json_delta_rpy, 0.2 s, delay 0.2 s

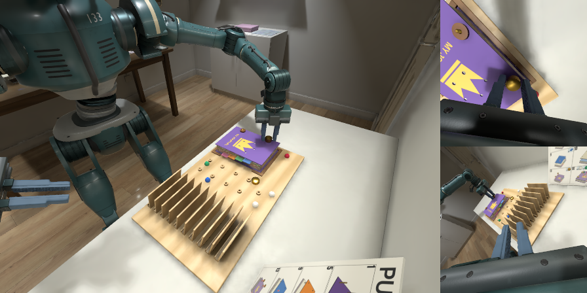R 415 -164 236, 26 87 -42, 80 -43 -41, 12. L 436 421 69, 0 0 -100, 71 71 0, 30. Base. Camera 777 -105 522, -59 50 -63, 67 75 -2

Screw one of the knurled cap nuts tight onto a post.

{"left": {"rotation": {"roll": -0.1, "pitch": 0.0, "yaw": 0.3}}}
